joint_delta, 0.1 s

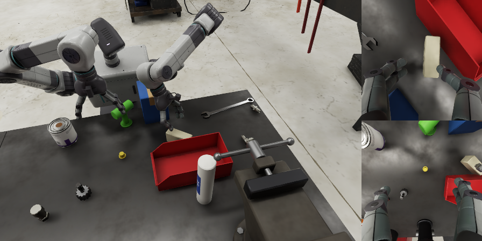R joints 159 19 -93 85 135 -106 -19, 551 -34 1151, 0 0 -100, 0 100 0, 126, tips 0 -75 146, 12 74 147, -12 74 147. L joints 7 143 38 117 -63 83 11, 507 229 996, 25 31 -92, 77 -64 -1, 61, tips 0 39 145, 12 -38 147, -12 -38 146. Torso joints 87. Camera 1171 127 1674, -69 13 -71, 22 97 -3

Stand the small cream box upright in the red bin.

R502498502497501498501500 L404530590507399529606501t500500500i500500500m500500500 T499
